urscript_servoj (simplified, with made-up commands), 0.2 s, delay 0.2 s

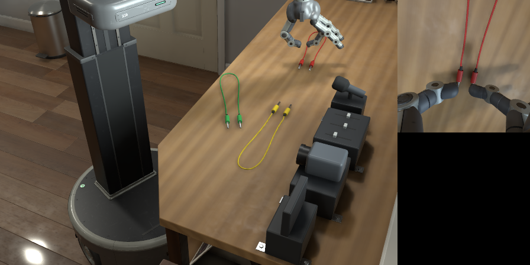R joints -75 58 -15 87 8 36 8, 343 571 72, 9 7 -99, 80 59 12, 16, tips 0 -21 158, 30 124 157, 0 18 160, -30 124 157. Torso joints 878. Base. Camera 1282 -641 856, -63 48 -61, 63 77 -4
servoj([-1.3144, 1.0120, -0.2538, 1.5202, 0.1366, 0.6291, 0.1382])
rq_move(228)
set_thumb([0.000, -0.021, 0.158])
set_index([0.030, 0.124, 0.157])
set_middle([0.000, 0.018, 0.160])
set_ring([-0.030, 0.124, 0.157])
set_torso([0.878])
set_base([0.000, 0.000, 0.0000])

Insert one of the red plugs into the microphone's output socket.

servoj([-1.3157, 1.1004, -0.2355, 1.4681, 0.1574, 0.5702, 0.1642])
set_index([0.030, 0.124, 0.156])
set_middle([0.000, 0.019, 0.161])
set_ring([-0.030, 0.124, 0.156])
